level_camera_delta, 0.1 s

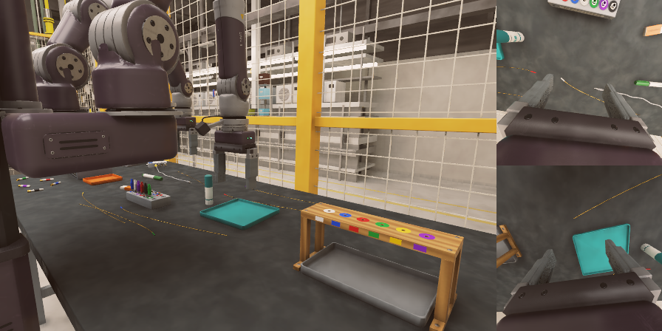R -33 166 681, 0 100 0, -75 0 66, 94. L -238 137 1045, 0 100 0, -75 0 66, 94. Base. Camera 295, 0 19 98, 100 1 0

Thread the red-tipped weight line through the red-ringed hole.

R507501517500510500460 L501500500 B500500500
